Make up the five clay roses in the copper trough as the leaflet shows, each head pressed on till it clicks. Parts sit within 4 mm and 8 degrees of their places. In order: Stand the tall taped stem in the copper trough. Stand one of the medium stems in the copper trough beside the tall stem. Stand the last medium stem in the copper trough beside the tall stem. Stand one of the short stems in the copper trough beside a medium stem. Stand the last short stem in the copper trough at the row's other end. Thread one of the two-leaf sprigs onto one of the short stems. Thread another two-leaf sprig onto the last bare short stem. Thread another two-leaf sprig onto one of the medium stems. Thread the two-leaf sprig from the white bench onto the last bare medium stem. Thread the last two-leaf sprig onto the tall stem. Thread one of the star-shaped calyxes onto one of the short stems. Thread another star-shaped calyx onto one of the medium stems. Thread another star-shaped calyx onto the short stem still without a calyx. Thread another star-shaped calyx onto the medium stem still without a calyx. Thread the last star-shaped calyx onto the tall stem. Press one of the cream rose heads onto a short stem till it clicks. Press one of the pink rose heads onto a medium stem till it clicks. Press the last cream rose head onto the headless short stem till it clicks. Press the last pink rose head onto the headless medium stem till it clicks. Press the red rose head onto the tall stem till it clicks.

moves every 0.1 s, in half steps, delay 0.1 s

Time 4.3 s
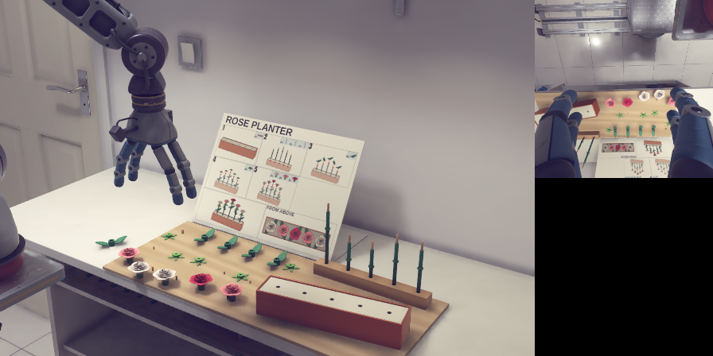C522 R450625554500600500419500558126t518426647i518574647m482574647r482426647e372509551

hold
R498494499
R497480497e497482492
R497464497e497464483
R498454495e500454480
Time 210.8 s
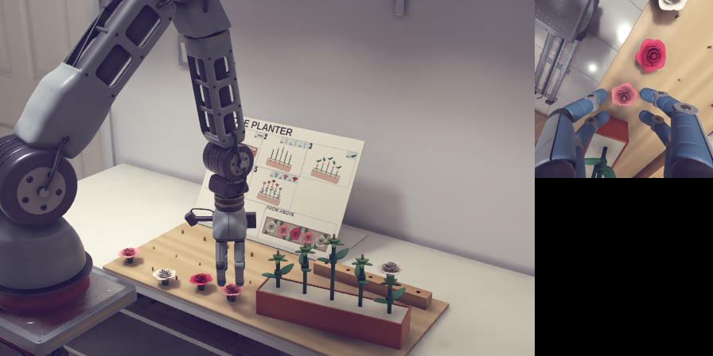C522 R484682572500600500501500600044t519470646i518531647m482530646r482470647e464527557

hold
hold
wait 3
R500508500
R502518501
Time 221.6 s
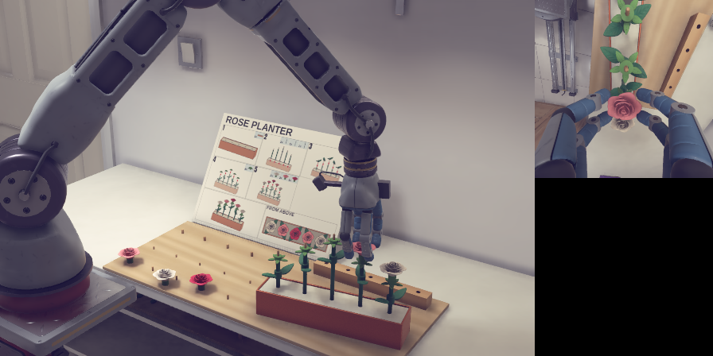C522 R547653544507600499537499593037t519473646i518526646m482528646r482473647e475525530

R500498500t499498500
R500486500
R500470500
R494448504502502501500
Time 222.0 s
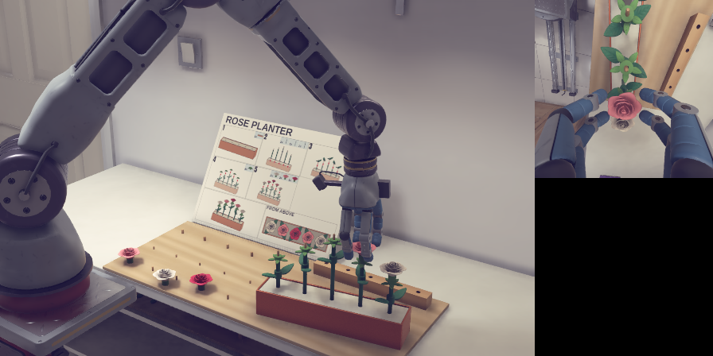C522 R547652544507600499537499593044t518469647i518530646m482531647r482470647e475525529

R483438508501504503500
R465446515499506502500
R448470523499510502500
R429500531499512502500
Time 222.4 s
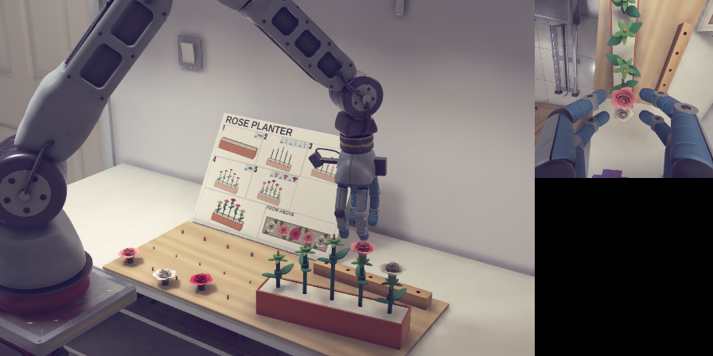C522 R545642545506600499539498592045t518469647i518530646m482531647r482470647e467519529

R417524537501514503500
R409540540501516503500
R408544542502518501500
R406544543502518501500
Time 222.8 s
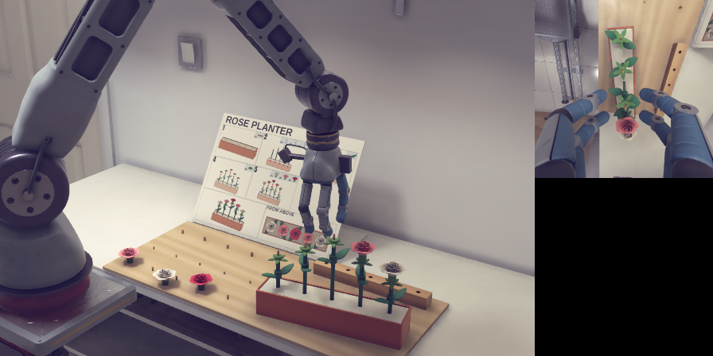C522 R528644552505600498548499587045t518469647i518530646m482531647r482470647e460515532

R406544543501516503500
R407544541501516503500
R406544543501516503500
R405542540501518503500
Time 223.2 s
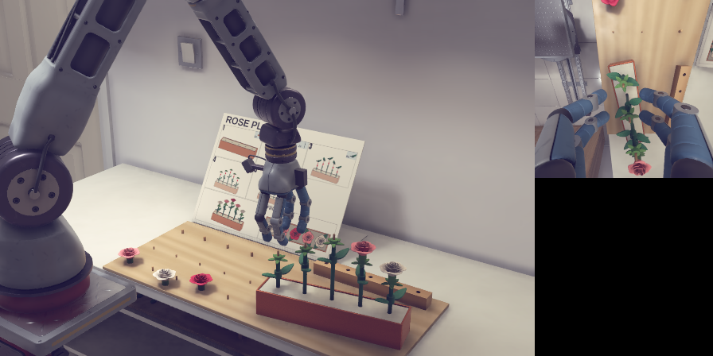C522 R509653561504600498559499581045t518469647i518530646m482531647r482470647e455514538

R406544543501518503500
R407544541503516503500
R406544543503516503500
R405544540501516503500
